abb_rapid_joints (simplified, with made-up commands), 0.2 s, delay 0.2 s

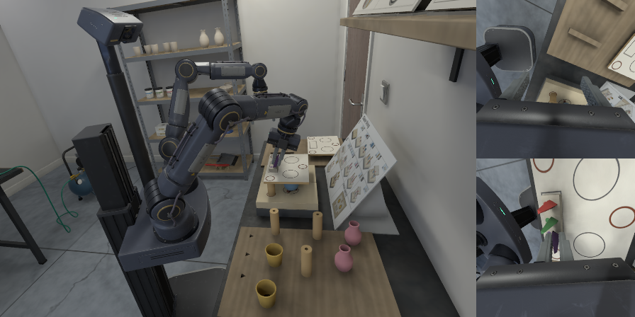R joints -14 41 12 73 -12 89 -38, 464 -52 172, -31 10 -95, 88 -34 -32, 11. L joints -11 21 -12 77 -10 83 -91, 489 255 236, -1 -10 -99, 100 -4 0, 90. Torso joints 512. Base. Camera 249 -915 644, 7 89 -45, 98 -14 -12
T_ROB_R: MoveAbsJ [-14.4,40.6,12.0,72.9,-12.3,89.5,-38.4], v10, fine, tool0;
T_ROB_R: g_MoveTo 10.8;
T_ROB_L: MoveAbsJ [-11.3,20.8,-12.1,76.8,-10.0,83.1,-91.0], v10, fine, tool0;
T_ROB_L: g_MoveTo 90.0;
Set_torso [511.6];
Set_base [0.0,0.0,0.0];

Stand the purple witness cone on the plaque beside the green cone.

T_ROB_R: MoveAbsJ [-16.3,38.0,11.2,77.1,-15.5,84.3,-36.6], v100, fine, tool0;
T_ROB_R: g_MoveTo 0.0;
T_ROB_L: MoveAbsJ [-11.3,20.8,-12.1,76.9,-10.0,83.1,-91.0], v10, fine, tool0;
